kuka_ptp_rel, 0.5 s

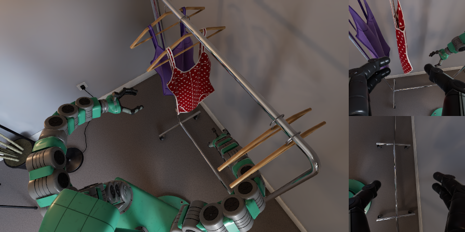R joints -6 7 29 32 91 -8 -96, 600 -139 849, 41 30 -86, 83 -52 21, 98, tips 0 -58 145, 12 57 147, -12 57 147. L joints 42 -6 5 32 58 22 -16, 473 228 1239, 73 -51 -46, -62 -77 -12, 64, tips 0 42 146, 12 -39 146, -12 -39 146. Camera 91 -286 2202, 35 29 -89, 46 -88 -11

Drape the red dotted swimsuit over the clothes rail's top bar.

R: PTP_REL {A1 -21.82, A2 1.98, A3 1.41, A4 -3.41, A5 4.31, A6 -3.59, A7 18.14}
R: GRIP(97.8)
L: PTP_REL {A1 -7.11, A2 -1.29, A3 -1.08, A4 0.84, A5 5.71, A6 -3.82, A7 6.20}
L: GRIP(70.1)
